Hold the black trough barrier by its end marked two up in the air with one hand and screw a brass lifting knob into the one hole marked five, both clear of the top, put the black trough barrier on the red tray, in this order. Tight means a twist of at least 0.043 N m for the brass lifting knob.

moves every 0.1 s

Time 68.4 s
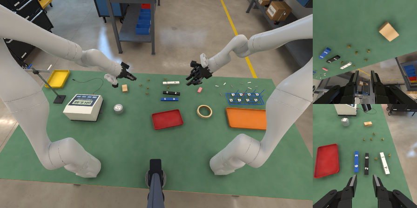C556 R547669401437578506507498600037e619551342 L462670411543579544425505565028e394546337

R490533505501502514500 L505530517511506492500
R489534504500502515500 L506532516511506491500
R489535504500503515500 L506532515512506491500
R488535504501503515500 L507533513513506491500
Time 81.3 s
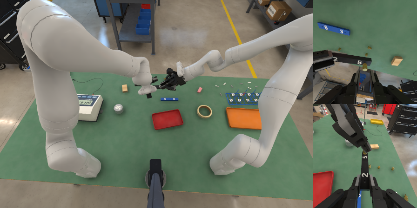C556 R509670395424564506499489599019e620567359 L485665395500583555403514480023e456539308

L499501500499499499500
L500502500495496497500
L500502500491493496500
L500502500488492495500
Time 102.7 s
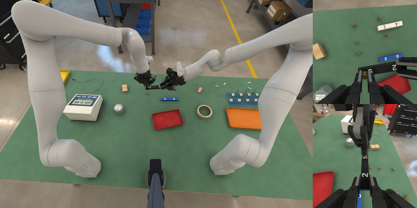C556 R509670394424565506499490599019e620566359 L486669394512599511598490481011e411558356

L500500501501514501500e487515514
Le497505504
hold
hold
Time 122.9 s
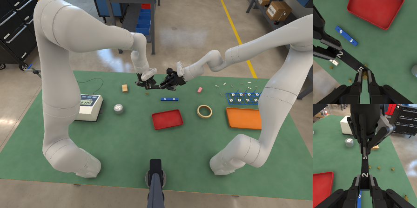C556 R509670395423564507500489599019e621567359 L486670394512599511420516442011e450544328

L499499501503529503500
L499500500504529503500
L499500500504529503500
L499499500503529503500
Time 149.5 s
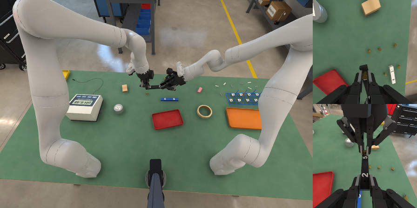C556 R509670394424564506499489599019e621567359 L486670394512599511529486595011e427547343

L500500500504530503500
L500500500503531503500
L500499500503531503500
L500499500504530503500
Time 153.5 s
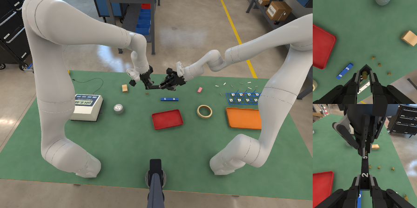C556 R509670394424565506499489599019e620566359 L486670394512599511427502568021e441544333

L500499500496471497500
L500501500496471497500
L500501500497471497500
L500500500497471497500
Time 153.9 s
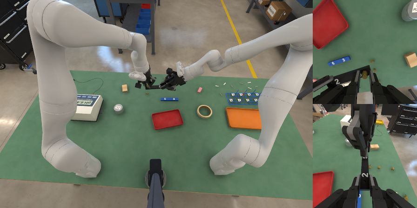C556 R509670394424565506499489599019e620566359 L486670394512599511405509529021e445544331

L500499499496470497500
L500499500496470497500
L500500500496471497500
L500501500496471497500
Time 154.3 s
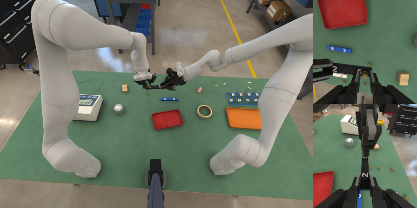C556 R509670394424565506499489599019e620566359 L486670394512599510402514488021e449544329

L500501500497470497500
L500500500497470497500
L500500500496471497500
L500500500496471497500
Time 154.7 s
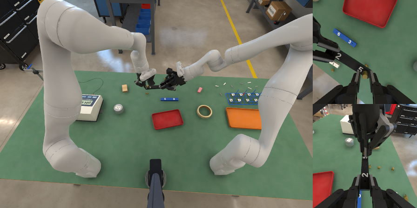C556 R509670394424565506499489599019e620566359 L486670394513599510422516439021e453545327

L501500500496471497500
L500500500496471497500e513503494
L499500500496470497500
L500500500496470497500
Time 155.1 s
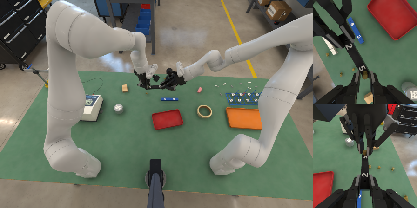C556 R509670394424565506499489599019e620566359 L486670394513599510453515413021e458546325

L500500501497471497500
L500501500496471497500
L500501499496470497500e522507491
L500501500496469497500e532512487
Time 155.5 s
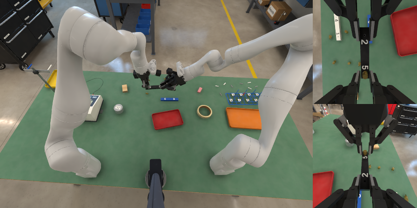C556 R509670394424565506499489599019e620566359 L486670395513599511498511401021e464547322

L501500500496467497500e536516486
L499500500495463496500e539521486
L501501499495463496500e541526487
L500501500495464496500e540530490
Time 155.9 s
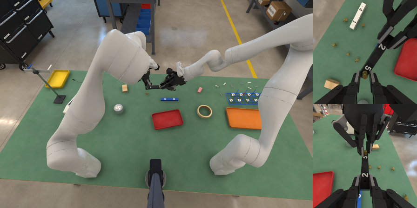C556 R509670394424564506499489599019e620567359 L486670394512599511557502418021e481556315

L501501500495465496500e538533492
L499501501496467497500e535535495
L500501500496469497500e532537497
L500501500496469496500e529538501
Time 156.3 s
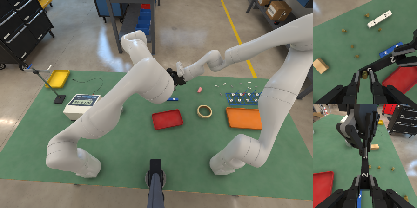C556 R509670394424565506499489599019e620567359 L486670395512599511590494457021e497571312

L500502500496475497500e522533503
L500502500497487498500e511518504
hold
L498501500500500500500
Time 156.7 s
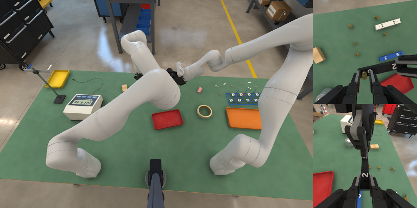C556 R509670394424565506499489599019e620566359 L486670395513599511596491474021e503580313

hold
L500500500
L500500500500500500479
hold
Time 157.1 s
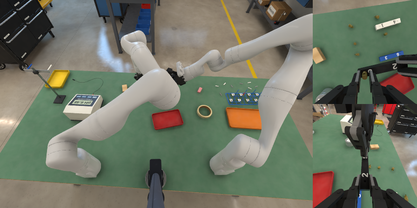C556 R509670394424565506499489599019e620566359 L486670394512599511596491474013e503580313

hold
hold
L500500500500506501500e495493501
L500500500502518502500e483475501
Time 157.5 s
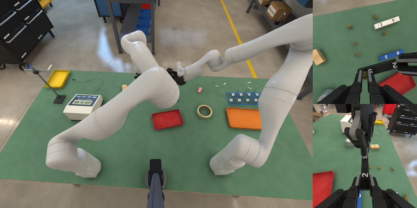C556 R509670394424565506499489599019e620566359 L486670394512599510594492467011e502579313

L499500500504528503500e471461501
L499500500504534504500e463456503
L499499500505536504500e458457507
L500499500505536503500e456462509
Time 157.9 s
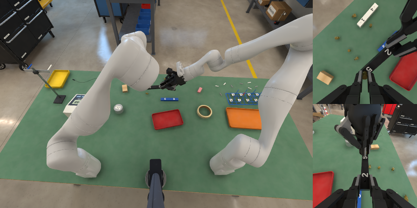C556 R509670394424564506499489599019e620567359 L486671394512599510564500424011e487561315

L500499500505536503500e456467512
L500499500505536504500e456473514
L500499500504535504500e458478515
L500499500504534503500e460483516
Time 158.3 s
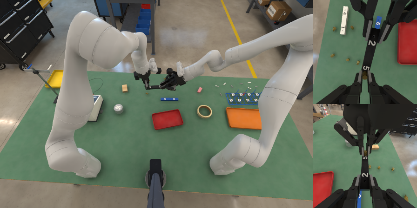C556 R509670394424564506499489599019e621567359 L486671395511599510514509401011e468549321

L500498500504534503500e462486515
L500498500504533503500e472491511
L500498500504531502500
L500499500504529502500
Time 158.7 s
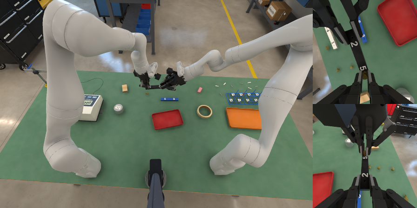C556 R509670395423564506499489599019e621567359 L486670395512599511464514408011e456545326

L500499500503529503500
L500499500503529503500
L500499500504528503500
L500499500504529503500
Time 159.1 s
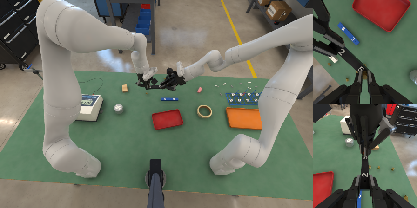C556 R509670394423564506499489599019e621567359 L486670394512599511427516434011e452545328

L500499500503529503500
L500499500503529502500
L500499500504529502500
L500499500504529503500
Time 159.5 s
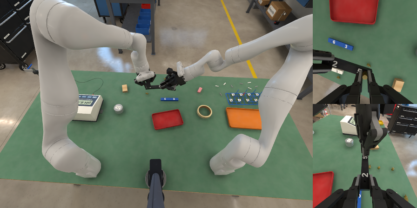C556 R509670394424564506499489599019e621567359 L486670394512599511405515474011e447544330

L500499500504529503500
L500500500504529503500
L500500500504530503500
L500500500503530503500
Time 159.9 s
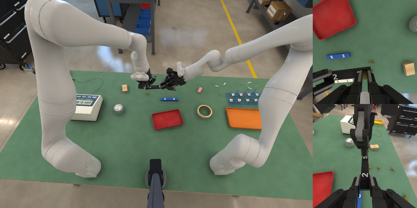C556 R509670394424564507499489599019e621567359 L486670394512599511402510515011e444544332

L500500500503530503500
L500500500504530503500
L500499500504531503500
L500499500504530503500
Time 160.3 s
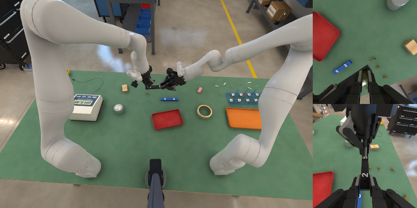C556 R509670394424564507499489599019e621567359 L486670394512599511423503563011e439544335

L500500500504530503500
L500500500504530503500
L500500500503530503500
L500499500503530503500
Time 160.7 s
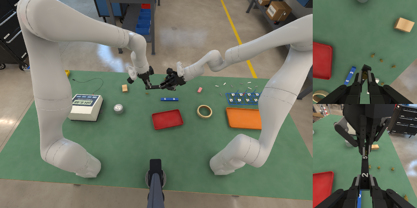C556 R509670394424564506499489599019e621567359 L486670394512599511454496589011e435545337

L500500500504531503500
L500500500504531503500
L500500500504530503500
L500499500504530503500
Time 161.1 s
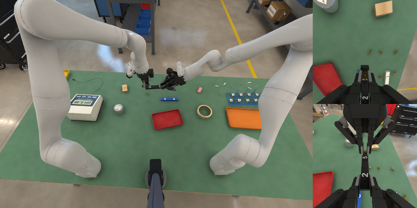C556 R509670394424564506499489599019e621567359 L486670394513599511507488599011e431546340

L500500500504530504500
L500500500504530504500
L500500500503530503500
L500499500503531503500
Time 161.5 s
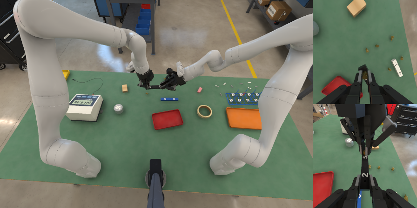C556 R509670394424564507500489599019e621567359 L486670395512599511552485584011e427547343

L500500500504531503500
L501500500504530503500
L500500500504530503500
L500499500504531503500
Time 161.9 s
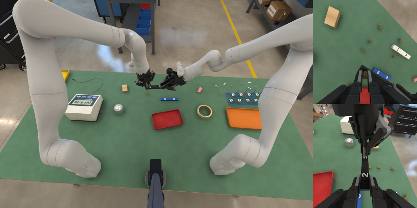C556 R509670394424564507500489599019e621567359 L486670394513599511585483550011e422549346

L500499500504531504500
L500500500504530504500
L500500500503530503500
L500500500503531503500e481515518
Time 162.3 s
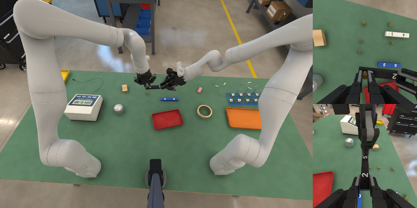C556 R509670394424564507500489599019e621567359 L486670394513599511599486510011e418552350

L500500500504533504500e473524526
L500500500505536504500e470532531
L500500500505536504500e471538533
L500500500504534503500e475541531
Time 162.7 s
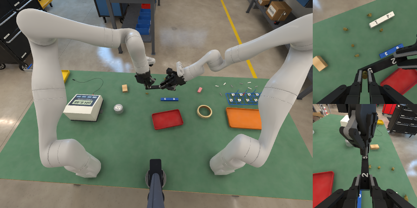C556 R509670394424565506499489599019e620566359 L486670394512599511590494457011e406565362

L500500501502522502500e485528520
L500501501501508501500e496511508
hold
hold
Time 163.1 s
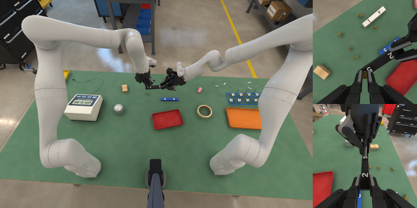C556 R509670395424564507500489599019e621567359 L486670395512599511580497440011e402573368

L500500500500500500521
hold
hold
hold
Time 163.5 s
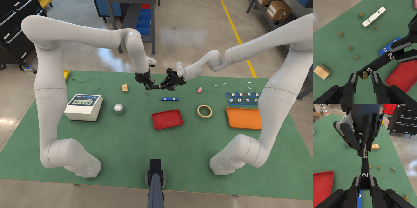C556 R509670394424565506499489599019e620566359 L486670395512599511580496440032e402573368

hold
L500496499
L499490498
L497478498500500499500
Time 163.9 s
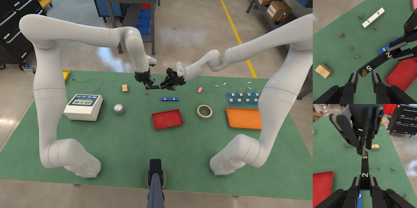C556 R509670394424565506499489599019e620566359 L486668394512599511580497440032e401571367

R500500499 L494470497500500497500
R504500492499499501500 L494471497502501492500
R508500483499498501500 L494480498503501487500
R514502472498497502500 L492485499504501484500
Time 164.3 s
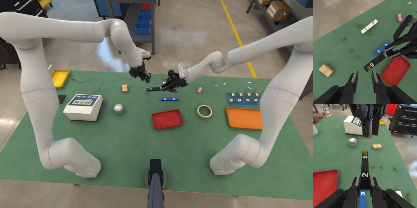C556 R511670389423564504497490599019e623567358 L483656393527595515578487439032e390567360

R519505461497495503500 L489488499504501484500
R522508457497494503500 L486491499503501484500
R521511456497494503500e527513491 L482493499503501484500
R520517458496493503500 L477495499504502483500
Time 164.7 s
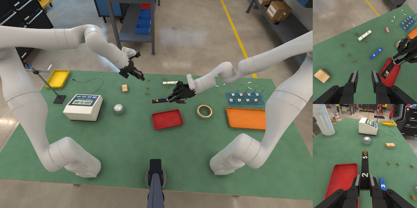C556 R520674373421561496490494599019e636571353 L477652393546587519573475437032e367571352

R519521460496493504500 L473497499504502483540e436542480
R517527466496492504500 L467499499503501484540
R513531474496493503500 L463500499503501484540
R507526485497495501500 L462501500503501486540
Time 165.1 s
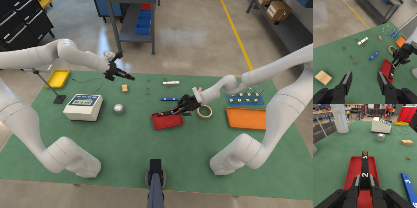C556 R528687357418555483479499598019e647586355 L460651392568570523563461433068e339592340

R503518493 L466501500503501488528
R501510499499499499500 L476501500502501492500e472546480
L486501500501501496500e486532491
L494501500e495517497
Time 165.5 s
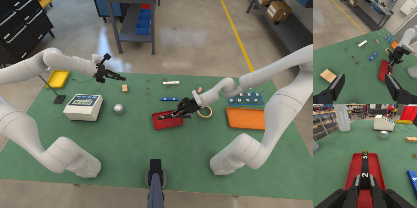C556 R528690356419555481478500597019e647590358 L451651392575561525558457431085e326612331

hold
hold
hold
L500500500
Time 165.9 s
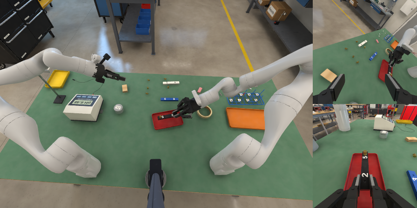C556 R528690356419555481478500598019e647590358 L451651392575562524558457431085e325613331

R500502500
R500506500
R500511499500500501500
R500514500
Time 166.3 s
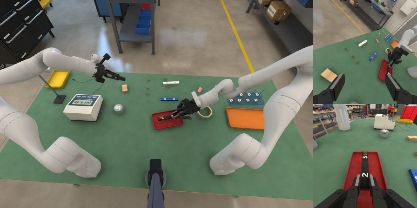C556 R528693356419555481478500597019e648594359 L451651392575562524558457431085e325613331

R501514500
R501512500
R500509500
R500506500
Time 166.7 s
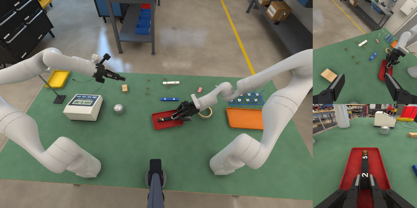C556 R528699356418555482478500598019e649600361 L451651392575562524558457431085e325613331

R500503500
hold
hold
hold
R500500500500500500510
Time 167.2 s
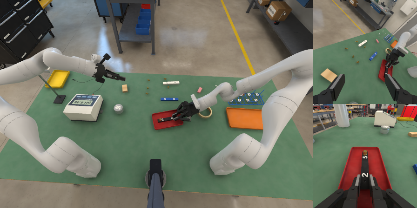C556 R528699356418555482478500598019e649600361 L451651392575562524558457431085e325613331

R500500500500500500509
hold
hold
R500497500
